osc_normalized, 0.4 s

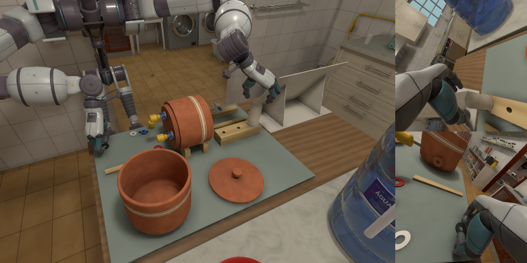R 617 -109 14, 0 0 -100, 92 -38 0, 16, tips 25 32 133, 26 82 135, 9 55 81. L 789 516 199, -27 28 -92, -70 -71 -1, 64, tips 21 -16 153, 30 -100 154, 5 -101 155. Base. Camera 1372 -52 656, -68 35 -64, 44 90 2

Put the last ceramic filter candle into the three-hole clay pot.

[0.000, 0.000, 0.000, 0.000, 0.000, 0.000, 0.80, 0.000, 0.000, 0.000, 0.000, 0.000, 0.000, 0.000, 0.000, 0.000, 0.015, -0.022, -0.218, 0.000, 0.000, 0.000, -0.07, 0.000, 0.000, 0.000, 0.000, 0.000, 0.000, 0.000, 0.000, 0.000, 0.000, 0.000, 0.000]
